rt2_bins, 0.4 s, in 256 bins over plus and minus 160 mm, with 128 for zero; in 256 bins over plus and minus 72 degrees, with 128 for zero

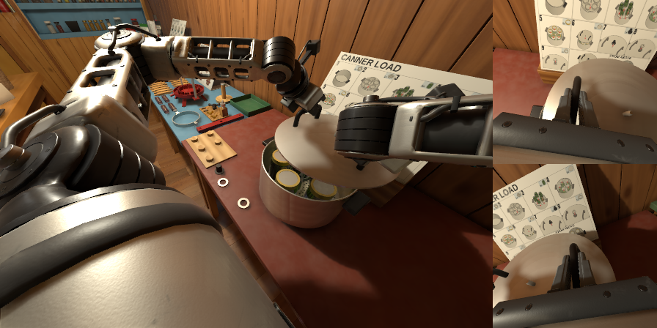R 497 78 300, 86 -8 -50, -17 -98 -13, 14. L 528 276 300, 74 -7 -67, -17 -98 -8, 14. Base. Head 49 45. Camera 95 62 520, 47 53 -70, 75 -66 0

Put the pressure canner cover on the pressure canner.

0 128 127 128 128 128 128 255 128 127 128 128 128 128 255 128 128 135 128 128
